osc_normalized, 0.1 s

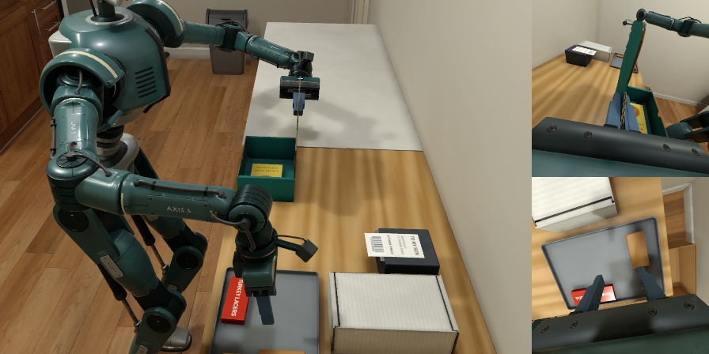R 504 -535 966, 14 2 -99, 9 -100 -1, 58. L 480 119 1030, 8 -96 -26, -100 -9 2, 3. Base. Camera 607 -1213 1673, -13 83 -54, 99 16 0

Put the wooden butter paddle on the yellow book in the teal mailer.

[0.020, -0.074, -0.014, 0.000, 0.000, 0.000, -0.02, 0.000, 0.000, 0.000, 0.000, 0.000, 0.000, 0.89, 0.000, 0.000, 0.000]
